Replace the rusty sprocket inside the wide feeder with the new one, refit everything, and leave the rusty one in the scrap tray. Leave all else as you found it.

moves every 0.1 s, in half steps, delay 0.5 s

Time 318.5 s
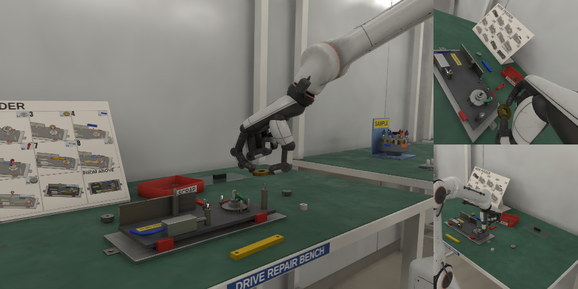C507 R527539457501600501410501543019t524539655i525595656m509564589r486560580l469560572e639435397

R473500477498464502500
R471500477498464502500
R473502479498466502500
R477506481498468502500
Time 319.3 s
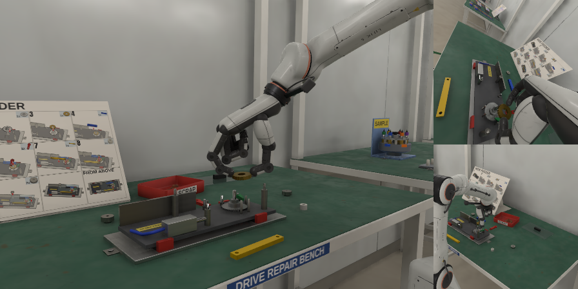C507 R513539447500600501401501489019t524539655i525595656m509564589r486560580l469560572e626437405

hold
hold
R504502500498504502500
R504506502498506502500
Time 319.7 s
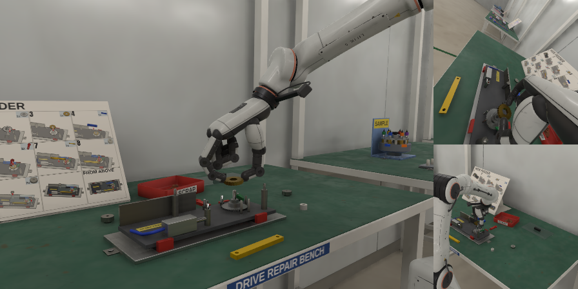C507 R510543444501600500403501474019t524539655i525595656m509564589r486560580l469560572e621438408

R504512502498506502500
R504516500500506502500
R504520500
R504520498500502500500
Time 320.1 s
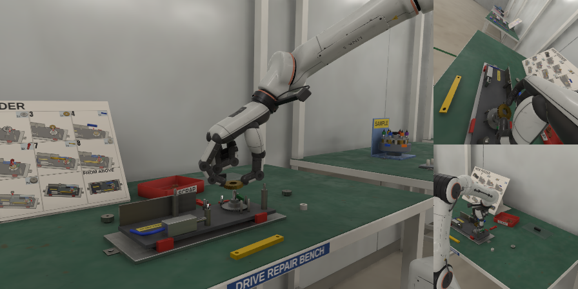C507 R510543444500600500403500474019t524539655i525595656m509564589r486560580l469560572e621438408

R504518500
R502512500
R500506500
R500504500
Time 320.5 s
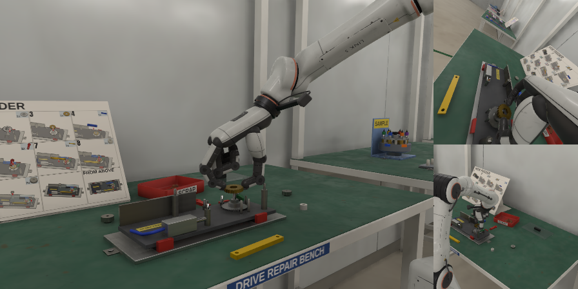C507 R510547445499600499402499479019t524539655i525595656m509564589r486560580l469560572e621438408

R502506500
R502506500
R502508498
R502510498
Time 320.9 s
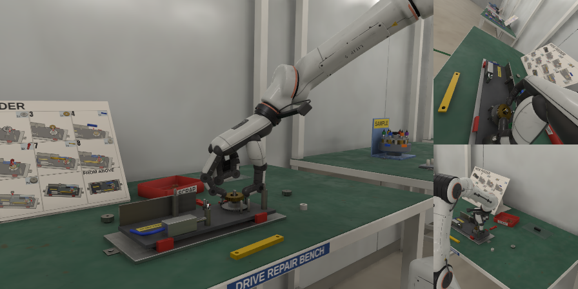C507 R510550445499600499402499480019t524539655i525595656m509564589r486560580l469560572e620439409

hold
hold
R504510500
R504512502500498500500
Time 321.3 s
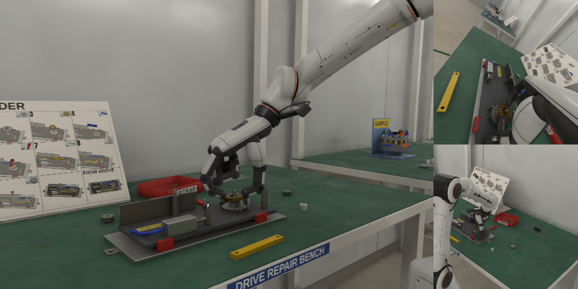C507 R510551445499600499402499480019t524539655i525595656m509564589r486560580l469560572e620439409

R502512500500490500500
R502512498500484500500t503522492m500500499r500501499
R502512496500486500500
R506514496500492500500
R508514498500502500500
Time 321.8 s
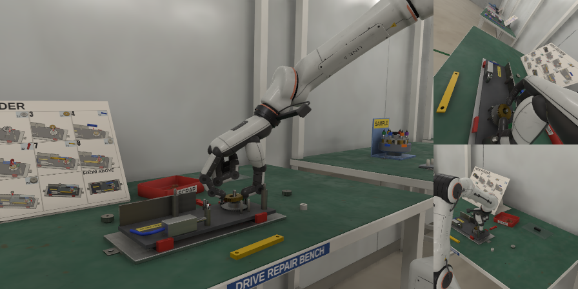C507 R510551445499600499402498479019t524539654i525595656m509564589r486560580l469560572e620439409

R508514498500510498500
R508514500500518498500
R508514502500522500500
R504510502500520500500i504476488
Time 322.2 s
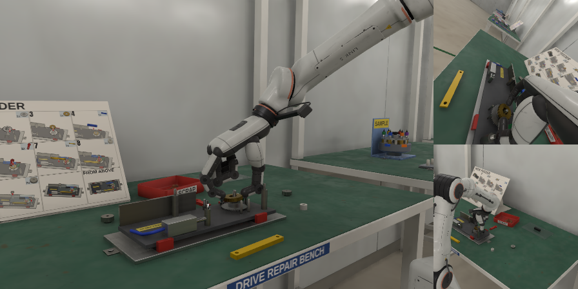C507 R510551445498600499404498471019t524539654i524595656m509564589r486561579l469560572e618440410

R502508498500514500500
hold
R500508496502502500500
R502510496502494500500t505517496
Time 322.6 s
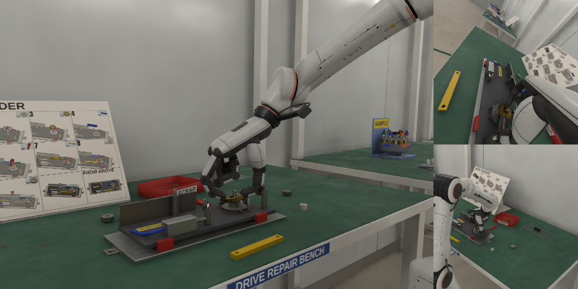C507 R511552445499600499402498483016t525543651i524596657m509564589r486561579l469560572e620439409

R502510496502488502500
R504510496502490500500
R504512498
hold
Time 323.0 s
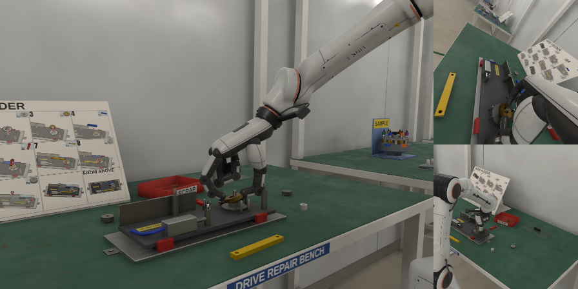C507 R510552445499600498401499486016t523543651i524596657m509564589r486561579l469560572e620439408

hold
R504508498
R504502498t501517497i505475486
R504496498
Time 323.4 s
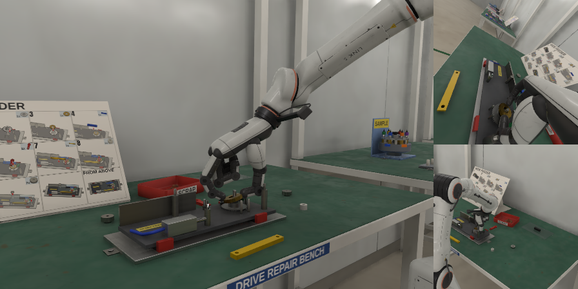C507 R510552445499600499402498479016t525543651i524596657m509564589r486561579l469560572e620439409

R504494498
R504494498
hold
R502496500
hold
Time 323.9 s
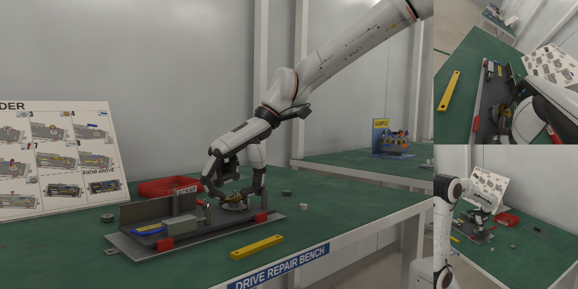C507 R510552445499600499402499479016t525543652i524596657m509564589r486561579l469560572e620439409

Rt502516495i505477486
R502496500500496500500t501513497i504479489
R504494500500492500500t501511498i504481490
R504494502500490502500t500509498i503483490
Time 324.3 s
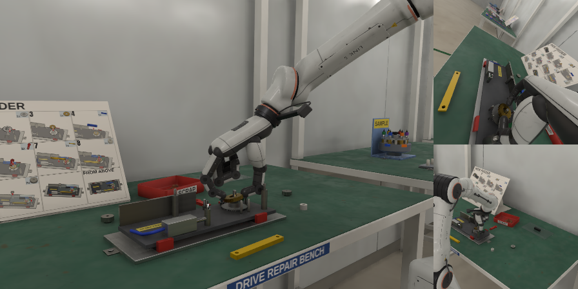C507 R510551445499600499402499479017t525542654i524596657m509564589r486561579l469560572e620439409

R502494500500492502500t500509498i503484491
R502496500500496500500i502486492
Rt500510497
Ri502488494
Rt500510497
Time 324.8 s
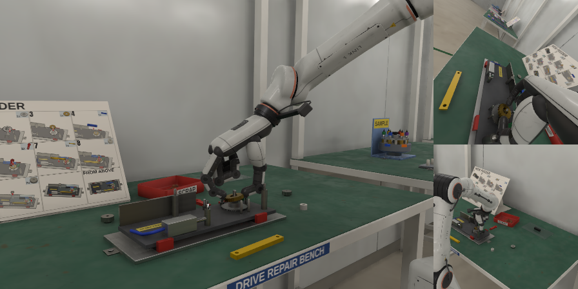C507 R511550445499600499403499475018t525540655i524595657m509564589r486561579l469560572e620439409

hold
R498498498
R496500498t500509497
R498502498
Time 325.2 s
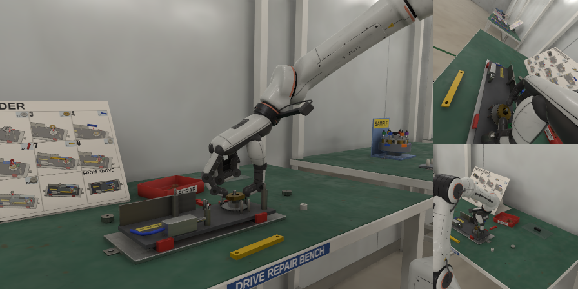C507 R511550445499600499404499472019t525539656i524594656m509564589r486561579l469560572e620439410

R502502500
R502504500
R502504500
R502506498500498500500
hold
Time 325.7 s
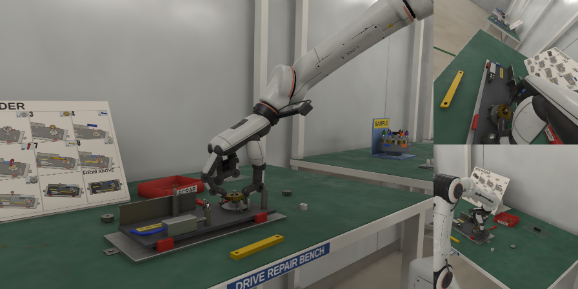C507 R510550445499600499404499472019t524538656i524594656m509564589r486561579l469560572e619439410

R502506500
Ri502489495
hold
hold
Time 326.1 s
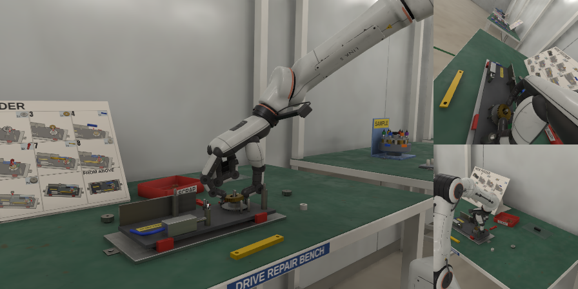C507 R510551445499600499404498472020t524538655i524594655m509564589r486561579l469560572e618440410

R502502500500502500500
R502500500500504500500
hold
hold
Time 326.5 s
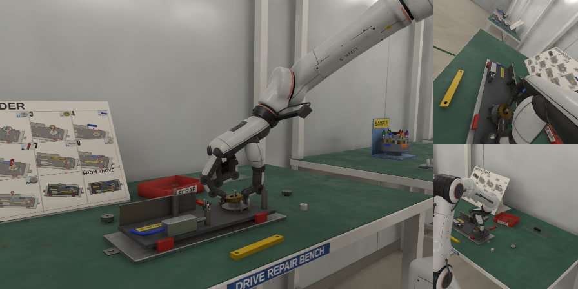C507 R510551445499600499404498472020t524538655i524594655m509564589r486561579l469560572e618440410

Rt500507499i502492497
Rt500502500i501497499
Rt500499500i500501500
Rt500498500
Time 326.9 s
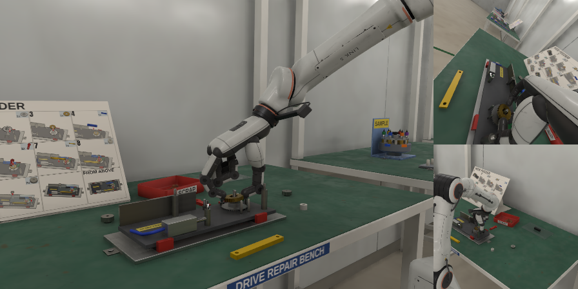C507 R510551445499600499404499473020t524538655i524594655m509564589r486561579l469560572e619440410

Rt500498500i499502500
Rt499498500i499503500
Rt499496500i499504500
hold
Rt500497500
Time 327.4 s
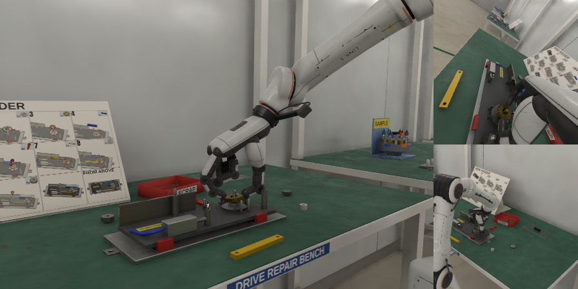C507 R510551445499600499404499473021t524537655i525594655m509564589r486561579l469560572e619440410

Rt500498500
hold
hold
hold
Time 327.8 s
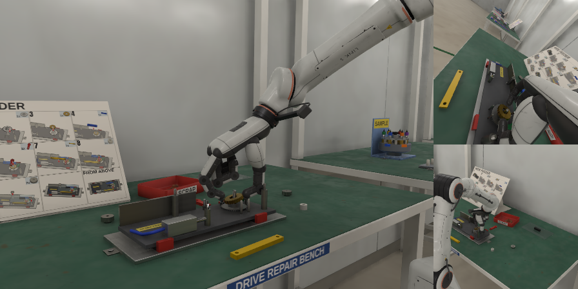C507 R510552445499600499404499473025t524535655i524597656m509564589r486561579l469560572e619440410

hold
R504496498
Rt500501500
Rm500499504r500499502l500499502
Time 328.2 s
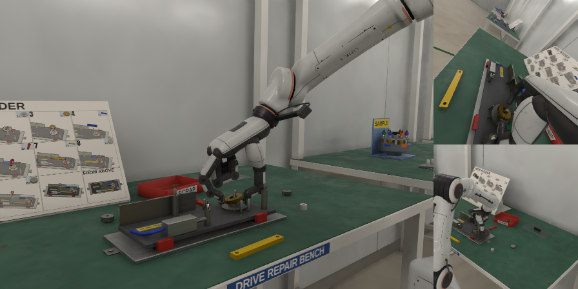C507 R510552445499600499404499473028t524532655i524599656m509564589r486561579l469560572e619440410

R500498500i500501500m500498509r501495505l501496504
Rm500498512r500497509l500498506
R502498500i500501501m500499510r500499505l501497505
Rm500500507r499500504l501499507
Rm500500504r499501505l501499506
R502492500l501500505
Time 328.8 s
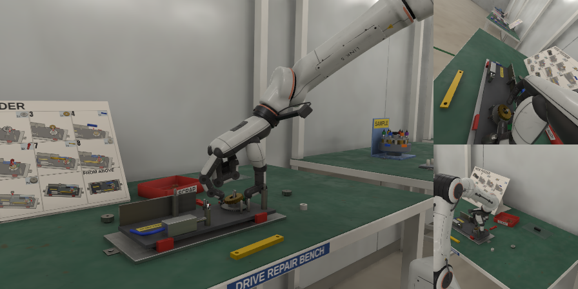C507 R510551445499600499404499473027t524532655i524599656m509563591r486560580l469559573e619439410

R502486500m500500502r500500503
R498484498r500500502
R494486496r500499502
R486490494
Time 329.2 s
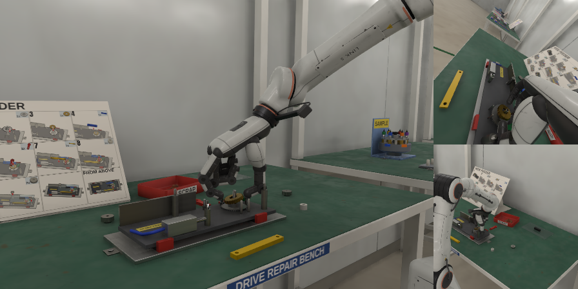C507 R510551445499600499404499473027t524533655i524600656m509561603r486557588l470555581e619439410

R482496495
R484500495
R492502496
hold
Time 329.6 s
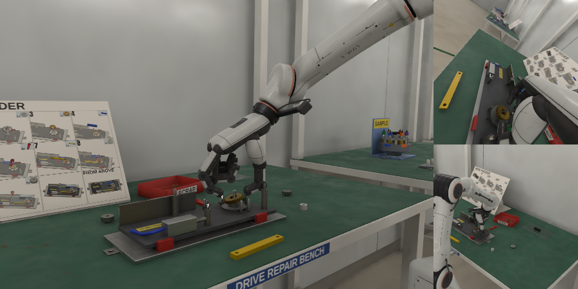C507 R509549445499600499404498473027t524533655i524600657m509561606r486557592l470555584e619439409

R504502500
R508502502
R508502502
R508500502
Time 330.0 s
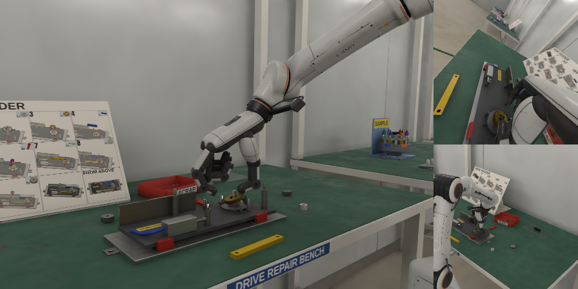C507 R506548444499600499404499473027t524533655i524600657m509561606r486557594l470555584e617440410

R508502502
hold
hold
hold
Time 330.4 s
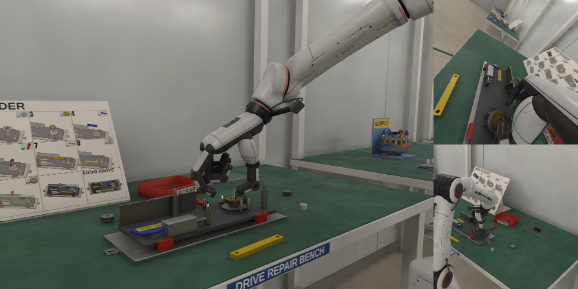C507 R506549444499600499404499473027t524533655i524600657m509561606r486557594l470555584e617440410

R510498506t499499500i499501500
R516496511
R516498511i500501500
R512504510
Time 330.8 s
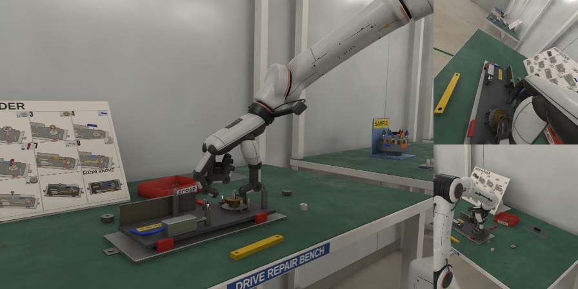C507 R507550444499600499404499473027t524533655i524600657m509561606r486557594l470555584e618440410

R506510506
R502512502
R500510498
R498504496500500500500t500500501
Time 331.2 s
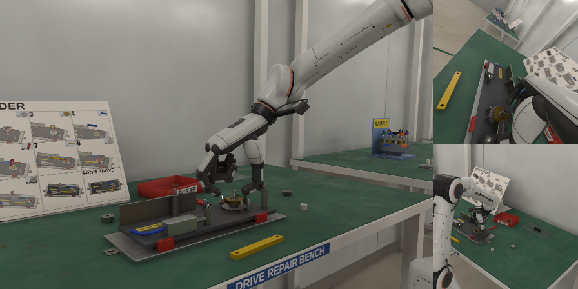C507 R509550446499600499404498473028t523532655i523601657m509561606r486557594l470555584e618440410

R498504494
R498504494
Rt500500502
R500500498
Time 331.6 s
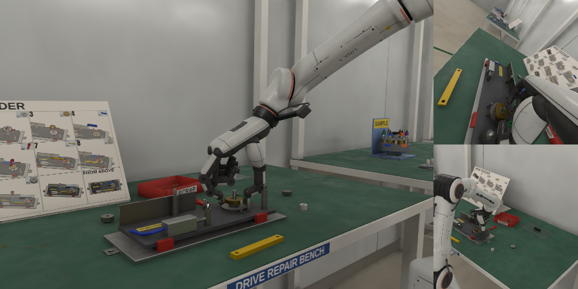C507 R510552447499600499404499473028t523532654i523601657m509561606r486557594l470555584e618440411

R502492500
R504482500
R504462500
R504450502t500500499
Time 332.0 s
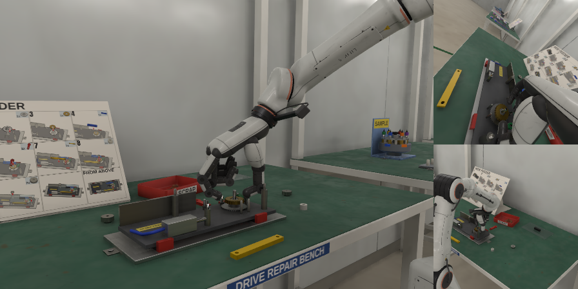C507 R509552446499600499404499474029t523531654i523601657m509561606r486557594l470555584e618440411

R504466502
hold
R502498500
hold
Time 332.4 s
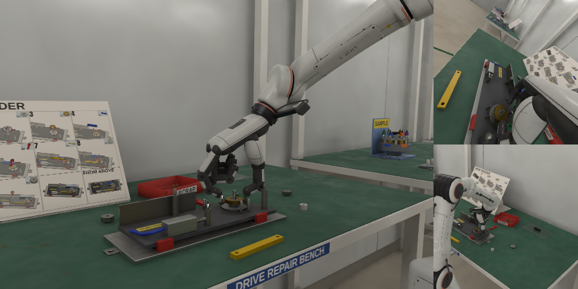C507 R510548446499600499404499473029t523531656i523601657m509561606r486557594l470555584e619439410

hold
hold
R498486502500498500500t501505500i501495500
R492476510500496500500t501511500i501489500
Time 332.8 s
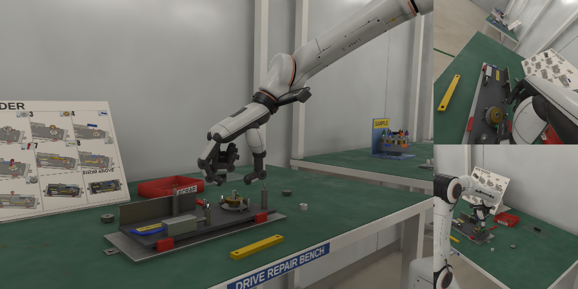C507 R510544446499600499404499473029t523531655i523601657m509561606r486557594l470555584e621439409

R475480537500486500500t500502499i500499499m500500499
R456488561500476500500t500505498i500495498m500500497r500501497l500501498
R444496576500472500500t500502500i500497500m500501500r500501500l500500501
R442500576500472500500i501496501r500500501l500500501
R446512574502472500500t501502501i500498501
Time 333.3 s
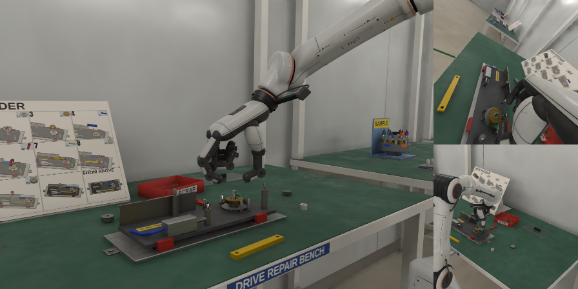C507 R509541447499600499404499472022t524536655i524596657m509561606r486557594l470555584e620439409

R450524570502474500500t500500499
R460544557500480500500t501504498i501495498m500500497r500500497l501500497
R473566537500486502500t500499500i500499500m499500500r500501500l501500500
R489566516t500503500i500496499m500500499r500500499l500500499
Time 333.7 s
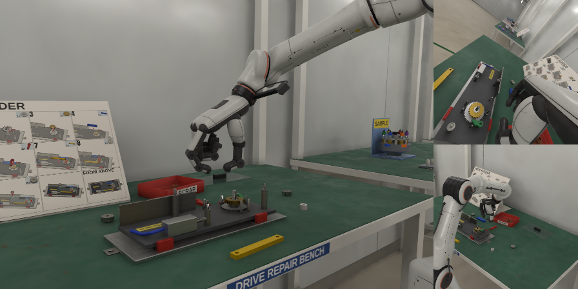C507 R497539463500600499412499453016t524540655i524592656m509562605r486557593l470556585e605449423

R498546504t500500501i499502501m500500502r500500502l500500501
R502522498502500502500
hold
hold
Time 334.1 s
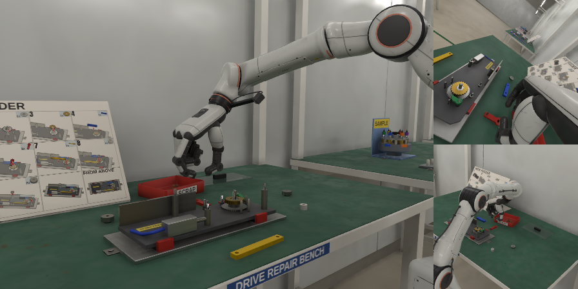C507 R488549475501600499421500439012t524542654i525589655m509562603r486557592l470556583e591465436

hold
hold
R506506492
R512516486500498500500
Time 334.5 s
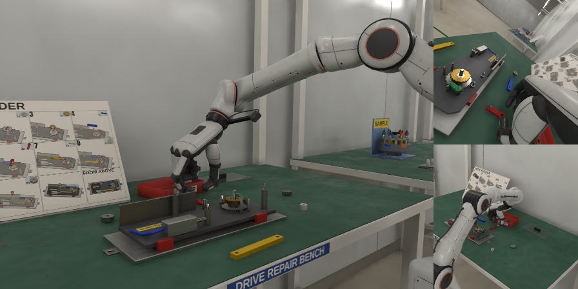C507 R488556476500600500421500439013t524543655i525591656m509562605r486557594l470556584e589467437

R511528484
R508532488500498500500
R506528494
R504516498
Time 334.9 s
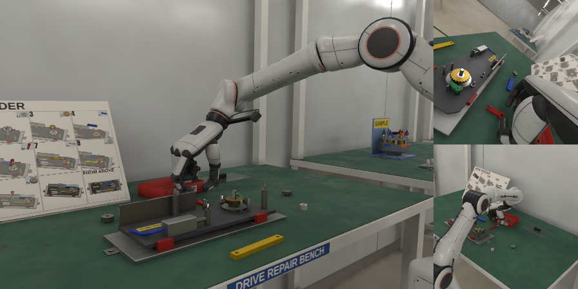C507 R488557475500600500421500439013t524543655i524591656m509562605r486557594l470556584e590467437

R504508500i500500501
hold
hold
Rt500505500i500496501
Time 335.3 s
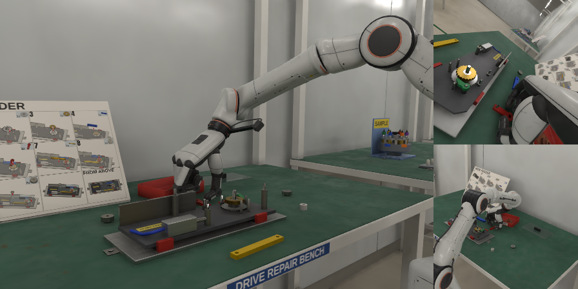C507 R490563473500600499422500437013t524543654i525590656m509562605r486557594l470556584e589467437

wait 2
R504508500i500497501
Rt500502500i500497501
Rt500502501i500497502
Rt500503501i500497502
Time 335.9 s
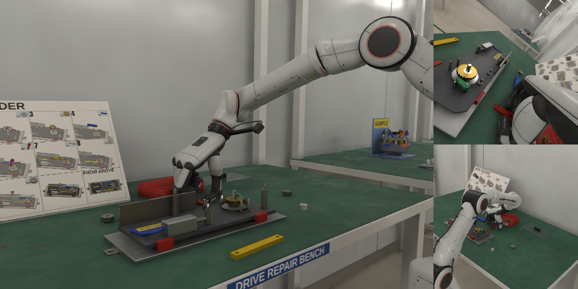C507 R489563473500600499422499438012t524543654i525590655m509562605r486557594l470556584e589467437

Rt500503501i500497502
Rt500504500i500496501
Rt500499500i500500501
Rt501504498i501497499m500500498r500500498l500500499
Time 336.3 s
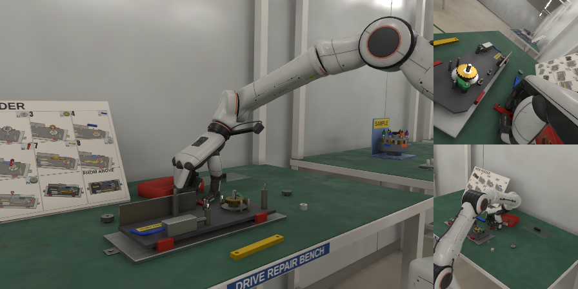C507 R489563473500600499422499438004t524548654i525584655m509562605r486557594l470556584e589467437

Rt501508496i501493496m500499495r500500496l501500496
Rt502512495i502490495r500500496l501501496
Rm500500495r500500496l501501496
R504504498i502490496m500500495r500500496l501501496
R504500498r500501496
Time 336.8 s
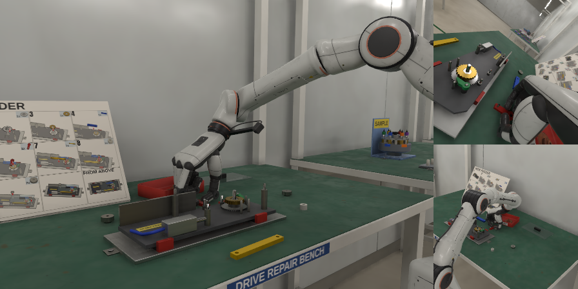C507 R489563473500600499422499438000t524550655i526582656m509562605r486557594l470556584e589467437

R504492498t501511495m500500496r500501496l500501497
R504480498m500500496r500501496l500501497
R504462498t501512495i501488495m500500496r500501496l500501497
R502448500m500500496r500501496l500501497
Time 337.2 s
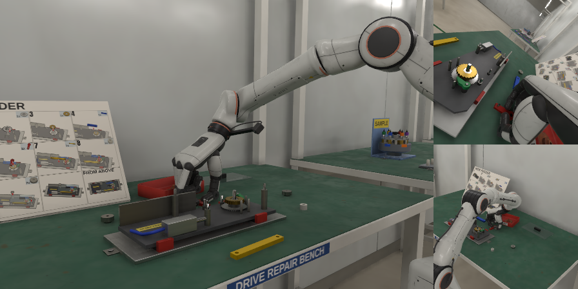C507 R489563473500600500422500438000t525551654i526581655m509562599r486557589l470557580e589467437

R504436498
R508430492i502489494m500502498r499502498l500501498
R517430477
R531436457
